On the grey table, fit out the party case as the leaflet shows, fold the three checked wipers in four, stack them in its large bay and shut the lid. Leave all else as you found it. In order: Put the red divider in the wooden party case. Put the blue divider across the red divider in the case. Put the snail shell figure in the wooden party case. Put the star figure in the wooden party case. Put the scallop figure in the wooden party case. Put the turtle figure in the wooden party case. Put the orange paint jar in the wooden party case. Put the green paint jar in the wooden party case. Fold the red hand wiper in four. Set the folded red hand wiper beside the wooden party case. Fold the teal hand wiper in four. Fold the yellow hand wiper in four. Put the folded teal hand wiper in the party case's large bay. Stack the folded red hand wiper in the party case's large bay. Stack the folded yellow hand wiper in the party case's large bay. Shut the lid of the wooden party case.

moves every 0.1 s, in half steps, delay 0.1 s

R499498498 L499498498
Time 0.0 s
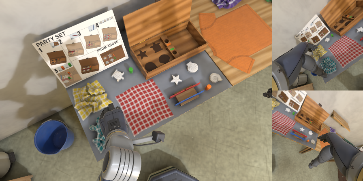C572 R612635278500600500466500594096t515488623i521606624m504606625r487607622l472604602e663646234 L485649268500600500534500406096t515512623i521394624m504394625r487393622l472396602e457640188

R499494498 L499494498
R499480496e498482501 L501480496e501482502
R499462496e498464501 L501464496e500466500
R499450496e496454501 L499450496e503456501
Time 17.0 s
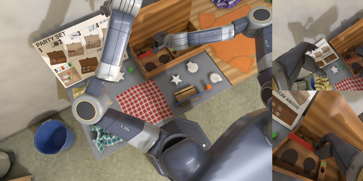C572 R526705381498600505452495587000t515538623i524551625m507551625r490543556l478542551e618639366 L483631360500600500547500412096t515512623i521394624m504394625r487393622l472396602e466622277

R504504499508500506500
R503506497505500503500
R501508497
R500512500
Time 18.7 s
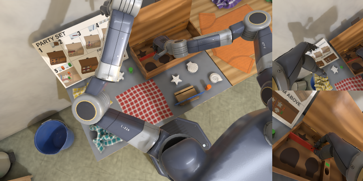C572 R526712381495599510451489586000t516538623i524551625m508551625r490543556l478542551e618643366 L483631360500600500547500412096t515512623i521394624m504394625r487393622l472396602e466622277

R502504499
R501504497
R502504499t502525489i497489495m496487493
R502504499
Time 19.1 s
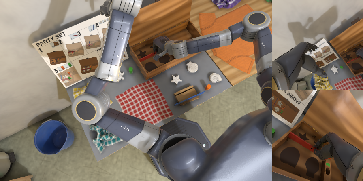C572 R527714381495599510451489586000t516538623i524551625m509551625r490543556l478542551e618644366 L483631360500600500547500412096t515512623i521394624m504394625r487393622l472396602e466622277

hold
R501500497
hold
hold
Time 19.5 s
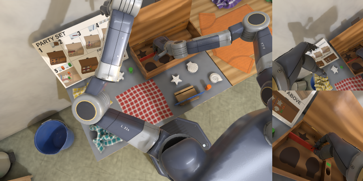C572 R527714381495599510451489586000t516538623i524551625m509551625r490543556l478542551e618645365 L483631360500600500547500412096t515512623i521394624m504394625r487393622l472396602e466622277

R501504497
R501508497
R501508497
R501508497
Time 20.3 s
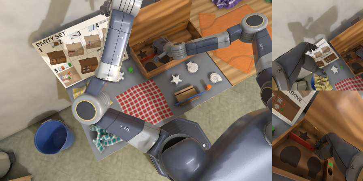C572 R526717381495599510451489586000t516538623i524551625m509551625r490543556l478542551e617647365 L483631360500600500547500412096t515512623i521394624m504394625r487393622l472396602e466622277

R501508497
R501508497
hold
hold
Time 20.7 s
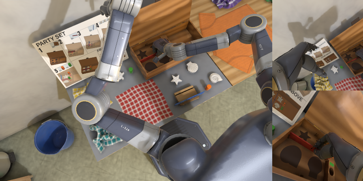C572 R526719381495599510451489586000t516538623i524552625m507551625r490543556l478542551e617648365 L483631360500600500547500412096t515512623i521394624m504394625r487393622l472396602e466622277

hold
R503502497t502519492i498492496m498490494
R503500497t501507498i499497499m499496498
Rt500499500i500501500m501500500
Rt500498500i500502500m502502500
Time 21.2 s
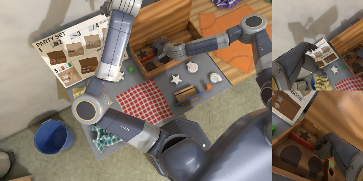C572 R526719381495599510451489586000t516538624i524553626m506552625r490543556l478542551e617648365 L483631360500600500547500412096t515512623i521394624m504394625r487393622l472396602e466622277

Rt500497500i500503500m501503500
Rt500496500i500504500m500504500
Rt500493500i500511500m500510499r500498503l501498502
Rt499496501i499508500m499508500r500497504l501497504
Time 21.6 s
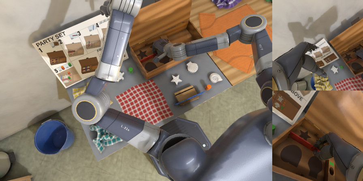C572 R527719381495599510451489586008t516534624i524557626m507557626r490543556l478542551e617648365 L483631360500600500547500412096t515512623i521394624m504394625r487393622l472396602e466622277

Ri499505500r500498506l500499504
Rl500499503
R500494500t500499500m500501500
R502476499r500500502l500500502e499480503
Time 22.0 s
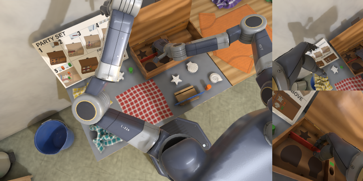C572 R527719381495599510451489586018t515531625i524564626m506564625r490540562l478539556e617648365 L483631360500600500547500412096t515512623i521394624m504394625r487393622l472396602e466622277

R502460499t500498500i500502500m500502500r500500502l500500502
R501452497r500500502
R501452497t500498500i500502500m500502500r500500502l501500502
R502454499r500500502
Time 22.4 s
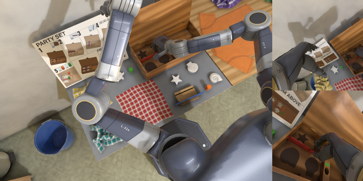C572 R527709381495599510451489586022t515529624i524566626m506566625r490540565l478539558e618642366 L483631360500600500547500412096t515512623i521394624m504394625r487393622l472396602e466622277

R502458499e503474501
R501474497l500500501
hold
R501500497
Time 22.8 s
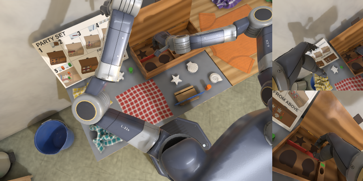C572 R527704381495599510451489586023t515528624i524566626m506566625r490540566l479539559e619638366 L483631360500600500547500412096t515512623i521394624m504394625r487393622l472396602e466622277

hold
R504500494
R511498482497500499500
R522496464
R532496443495502497500e511494501
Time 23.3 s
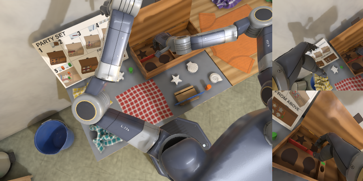C572 R528704378496600509451490587023t515528624i524566626m506566625r490540566l479539560e619639366 L483631360500600500547500412096t515512623i521394624m504394625r487393622l472396602e466622277

R540496428493504498500e511492501
R544494421492504496500e511496501
R544494421494504496500e507498502
R545496423492504496500e502500499
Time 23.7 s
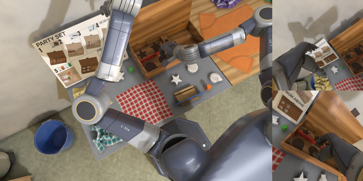C572 R537703363498600505453495588023t515528624i524566626m506566625r490540566l479539560e622637366 L483631360500600500547500412096t515512623i521394624m504394625r487393622l472396602e466622277

R545498423492504496500e500504500
R544504421e494506500
R542508421497502497500e485512500
R542512421e479518500
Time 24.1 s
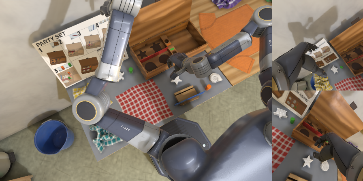C572 R546703346499600501455499589023t515528624i524566626m506566625r490540566l479539560e622638366 L483631360500600500547500412096t515512623i521394624m504394625r487393622l472396602e466622277

R542516421e472524498
R542518421e463526497
R542518421e454528494
R542518421e446538490
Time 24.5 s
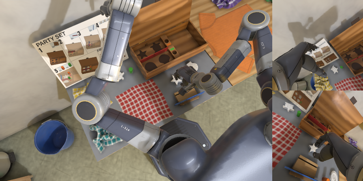C572 R555707329500600500455500590023t515528624i524566626m506566625r490540566l479539560e616643366 L483631360500600500547500412096t515512623i521394624m504394625r487393622l472396602e466622277

R539520425e433524486
R534526437e431514482
R527532452e443518480
R517532469
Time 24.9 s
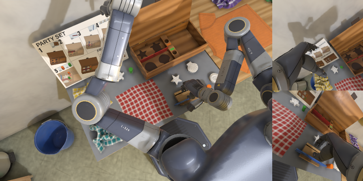C572 R563712315500600500455500589023t515528624i524566626m506566625r490540566l479539560e602648362 L483631360500600500547500412096t515512623i521394624m504394625r487393622l472396602e466622277

R509526482
R506514492
R503504497
hold
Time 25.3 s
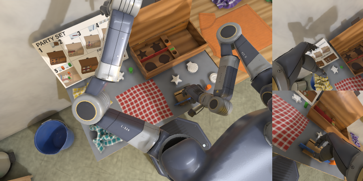C572 R565716311500600500455500590023t515528624i524566626m506566625r490540566l479539560e597653360 L483631360500600500547500412096t515512623i521394624m504394625r487393622l472396602e466622277

hold
R500506500
R502514499m500499500
R501522497500502500500
R501528497i500499500
R499528498501502502500
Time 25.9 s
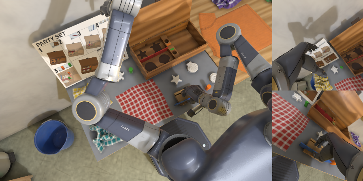C572 R565719311501600500456500590023t515528624i524566626m506566625r490540566l479539560e597654359 L483631360500600500547500412096t515512623i521394624m504394625r487393622l472396602e466622277

R499524498501502502500
R501518497500502500500
R501512497e497500499
Re498496501
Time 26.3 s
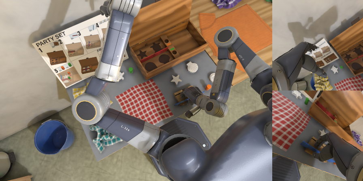C572 R565725311500600500457500590022t515528624i524565626m506566625r490540566l479539560e597657358 L483631360500600500547500412096t515512623i521394624m504394625r487393622l472396602e466622277

hold
hold
Rt500505500i500494500m500495500
hold
Rt500505500i500494500m500495500
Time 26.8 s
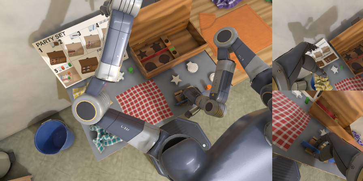C572 R565725311500600500457500590020t515529624i524564626m506564625r490540566l479539560e596657358 L483631360500600500547500412096t515512623i521394624m504394625r487393622l472396602e466622277

Rt500504500i500494500m500495500
R502500499t500504500i500494500m500495500
Rt500504500i500493500m500494500
Rt500505500m500494500
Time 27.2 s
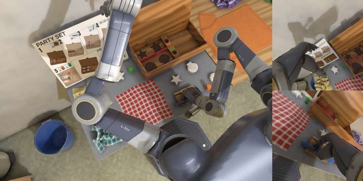C572 R565725311500600500457500590007t515535624i524556626m506557626r490540566l479539560e596657358 L483631360500600500547500412096t515512623i521394624m504394625r487393622l472396602e466622277

Rt500505500i500496499m500495500
Rt500506498i499495498m500498498
Rt502516494i497490496m499494496r500500497l500500498
Rt503526488i496486494m499490493l501500497
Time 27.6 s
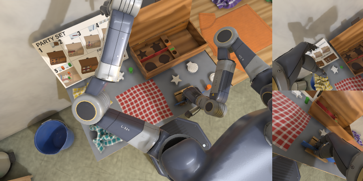C572 R565725311500600500457500590001t515537625i524552626m507553626r490540566l479539560e596657358 L483631360500600500547500412096t515512623i521394624m504394625r487393622l472396602e466622277

Rt503527487i496485493m499489493r500500497
Rt503527488i496483493m499488494r500500497l501501497
Ri495484493m498488494r500500497
Rr500500497l500500498
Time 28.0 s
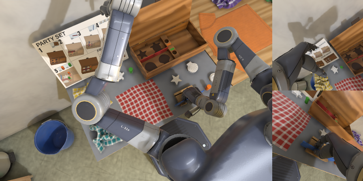C572 R565725311500600500457500591000t515539624i522552626m507552624r490540562l479540556e596657358 L483631360500600500547500412096t515512623i521394624m504394625r487393622l472396602e466622277

Ri502483493r500500497l500500498
hold
Rr500501497l500501498e509506501
Re521522502
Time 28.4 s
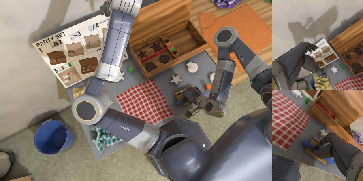C572 R565725311500600500457500590000t515539624i519552626m504551624r490540559l479540553e596657358 L483631360500600500547500412096t515512623i521394624m504394625r487393622l472396602e466622277

Re530530501
R502496499t502527487m501490494r499501499l500501499e529528499
R502488499
R501482497
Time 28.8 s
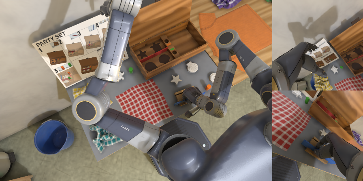C572 R565725311500600500457500590000t515539624i520552626m504551624r490541557l478541552e601663358 L483631360500600500547500412096t515512623i521394624m504394625r487393622l472396602e466622277

R499480498t501526487r500501499l500500499
R500478500
R502478499
R501478502
